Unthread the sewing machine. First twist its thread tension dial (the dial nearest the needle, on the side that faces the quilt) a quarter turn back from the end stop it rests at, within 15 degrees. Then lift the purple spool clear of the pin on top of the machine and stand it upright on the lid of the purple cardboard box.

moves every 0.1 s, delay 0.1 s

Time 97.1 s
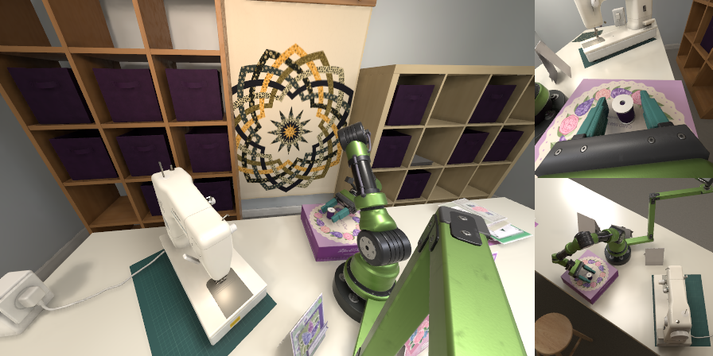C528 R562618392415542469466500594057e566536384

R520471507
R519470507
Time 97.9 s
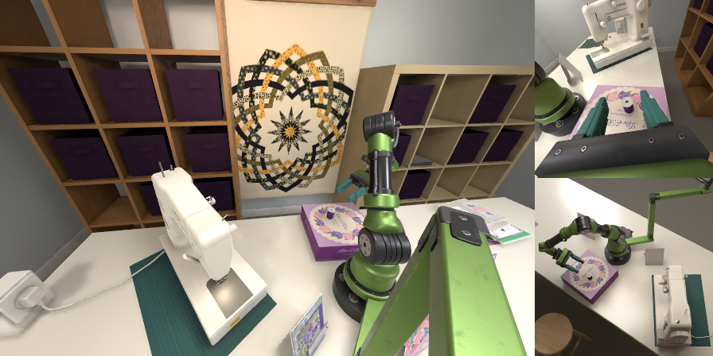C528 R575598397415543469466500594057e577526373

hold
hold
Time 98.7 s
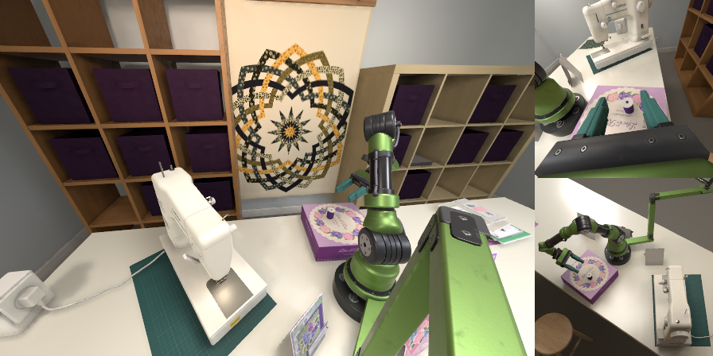C528 R575597397415542469466500594057e578526373

done
